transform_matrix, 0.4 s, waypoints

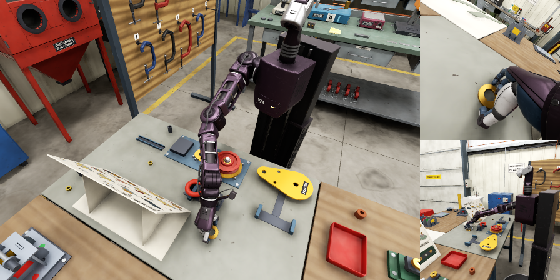R 608 164 2, -9 23 -97, 93 36 0, 34, tips 13 7 94, 13 70 93, 5 36 63, -8 34 56, -18 33 50. Base. Camera 844 371 787, -50 -50 -71, -72 70 2
matrix: -0.346 0.934 -0.089 0.608 0.906 0.358 0.225 0.164 0.242 -0.003 -0.970 0.002; gripper: 0.034; thumb: 0.013 0.007 0.094; index: 0.013 0.070 0.093; middle: 0.005 0.036 0.063; ring: -0.008 0.034 0.056; little: -0.018 0.033 0.050
base: 0.000 0.000 0.000

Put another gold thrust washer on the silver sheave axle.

matrix: -0.346 0.934 -0.086 0.610 0.907 0.356 0.226 0.164 0.242 0.000 -0.970 -0.003; gripper: 0.014; thumb: 0.013 0.014 0.091; index: 0.013 0.063 0.091; middle: 0.005 0.036 0.061; ring: -0.008 0.034 0.054; little: -0.018 0.033 0.048
